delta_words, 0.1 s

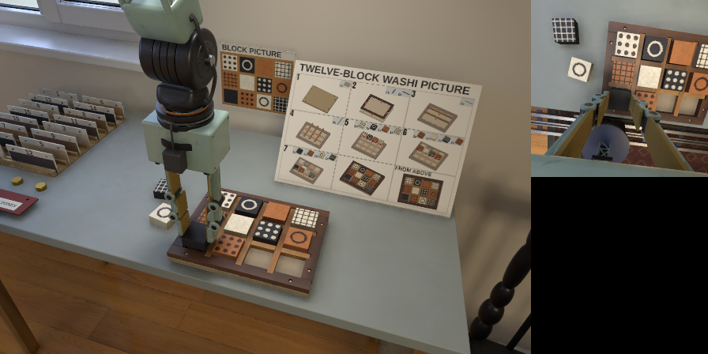R -118 545 559, 0 100 0, 96 0 -30, 49. Camera 614, 2 60 80, 100 -3 0

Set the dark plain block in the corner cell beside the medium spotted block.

R down 5 close 9
